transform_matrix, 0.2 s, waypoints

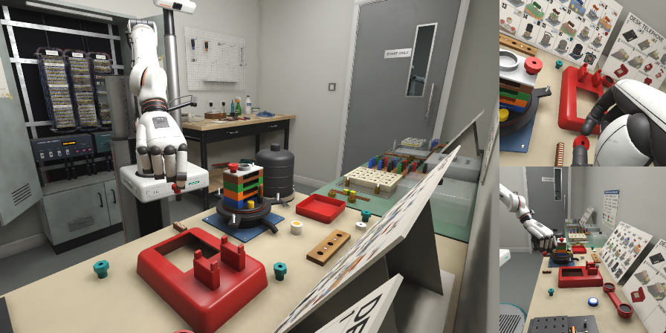R 527 -111 120, 0 4 -100, 97 -24 -1, 9, tips 24 45 155, 25 86 156, 9 64 89, -14 60 80, -31 60 72. Base. Camera 1123 -361 361, -74 61 -29, 63 77 1
matrix: 0.244 0.970 0.000 0.527 0.969 -0.244 0.041 -0.111 0.040 -0.010 -0.999 0.120; gripper: 0.009; thumb: 0.024 0.045 0.155; index: 0.025 0.086 0.156; middle: 0.009 0.064 0.089; ring: -0.014 0.060 0.080; little: -0.031 0.060 0.072
base: 0.000 0.000 0.000

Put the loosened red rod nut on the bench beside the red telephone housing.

matrix: 0.392 0.920 0.001 0.530 0.920 -0.392 0.024 -0.125 0.023 -0.008 -1.000 0.112; gripper: 0.000; thumb: 0.026 0.058 0.149; index: 0.027 0.074 0.150; ring: -0.015 0.061 0.079; little: -0.030 0.059 0.073
